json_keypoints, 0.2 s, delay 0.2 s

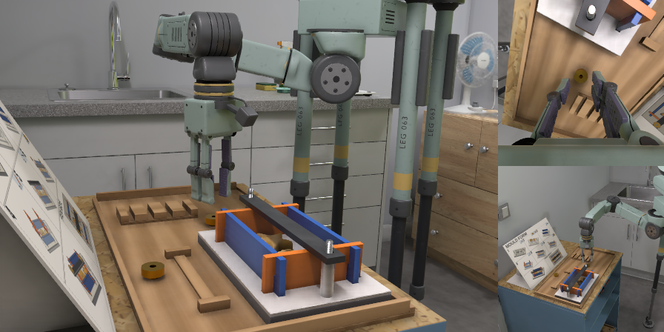R 668 9 870, 0 1 -100, 99 -13 0, 38. Base. Camera 1311 523 1095, -80 -56 -22, -57 82 2
{"arm": {"points": [668.7, 8.0, 990.1, 639.9, 12.8, 870.2, 697.1, 5.0, 870.0]}, "base": [0.0, 0.0, 0.000]}

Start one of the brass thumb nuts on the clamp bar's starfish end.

{"arm": {"points": [667.2, 7.9, 974.4, 638.6, 12.4, 854.5, 695.8, 4.7, 854.4]}, "base": [-0.1, 0.1, 0.000]}
